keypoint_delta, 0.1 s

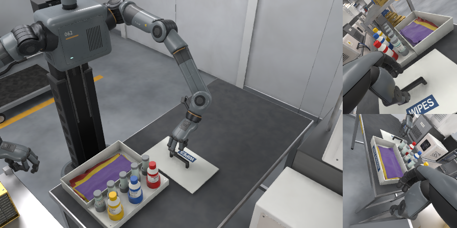R -527 872 776, -1 100 -1, 100 1 5, 45, tips 17 16 123, 26 77 124, 6 78 124, -13 40 67. L 30 944 953, -1 100 0, 69 1 73, 48, tips 17 -15 123, 27 -79 125, 6 -80 125, -13 -40 67. Base. Camera 1039, 0 63 78, 100 0 0

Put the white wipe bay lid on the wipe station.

R500500500504500500495500500t500500500i500500500m500500500r500500500 L500510499495500493505500505t500493500i500503500m500503499r500500498 B500500500
